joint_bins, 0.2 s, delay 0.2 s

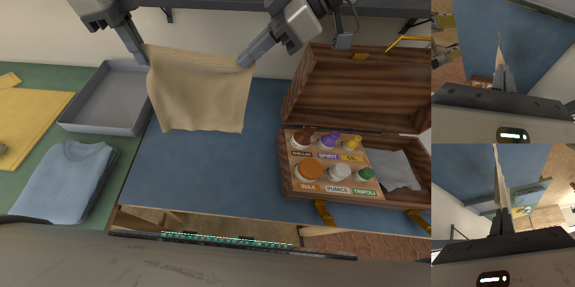R joints 131 33 -129 105 -26 41 126, 426 -24 296, 1 64 -77, -100 2 0, 2. L joints 105 51 -87 103 109 -92 -36, 428 185 291, 0 -21 -98, 100 0 0, 2. Torso joints 427. Base. Head 5 58. Camera 109 6 485, 53 5 -85, 9 -100 0

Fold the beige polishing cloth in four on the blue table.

138 121 123 144 125 115 140 0 127 140 129 148 127 128 135 0 128 128 128 128 128 128
